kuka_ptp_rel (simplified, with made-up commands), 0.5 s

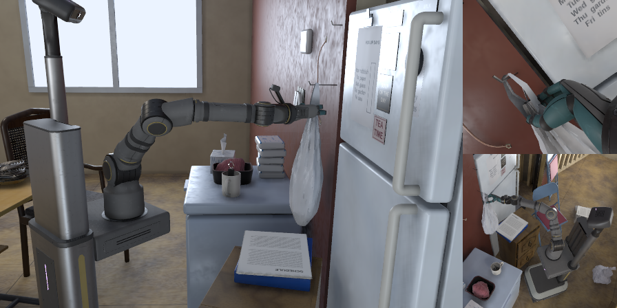R joints -83 -41 -115 75 55 16 -5, 522 -427 1269, 95 30 -7, 30 -95 0, 18, tips 14 22 105, 19 51 105, 4 54 104. Torso joints 554. Camera -647 -1139 1465, 71 66 -25, 68 -73 1

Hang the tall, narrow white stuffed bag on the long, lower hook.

GRIP(21.6)
SET_thumb({thumb_x -5.8, thumb_y -35.8, thumb_z 14.3})
SET_index({index_x 2.4, index_y 20.8, index_z 9.1})
SET_middle({middle_x 0.5, middle_y 11.0, middle_z 3.5})
